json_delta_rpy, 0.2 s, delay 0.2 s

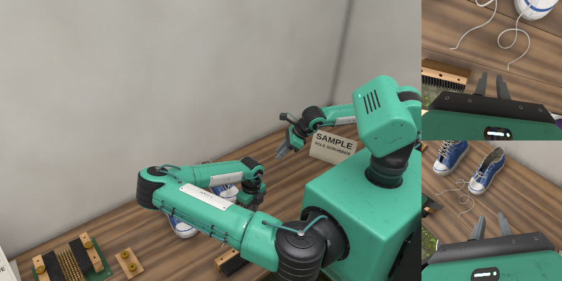R 535 -183 208, 37 39 -84, 73 -68 1, 30. L 436 44 97, -7 -1 -100, 12 -99 0, 22. Base. Camera -200 650 1073, 67 -46 -59, -58 -81 -3

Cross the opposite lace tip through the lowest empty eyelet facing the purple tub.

{"left": {"position": {"x": 0.9, "y": 10.0, "z": 0.8}, "rotation": {"roll": 0.0, "pitch": 0.0, "yaw": -7.7}, "grip": 0.22}}
